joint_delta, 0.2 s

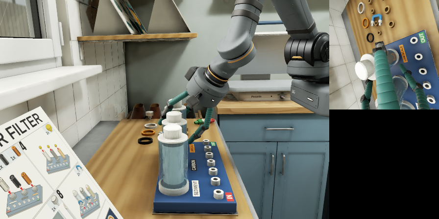R joints -41 5 32 128 -91 45 167, 564 159 958, 49 -40 -77, -85 -42 -32, 104. Torso joints 793. Base. Camera 540 948 1207, 8 -97 -24, -100 -7 -3

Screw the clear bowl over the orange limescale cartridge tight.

R485499472505536513464500 B500500500
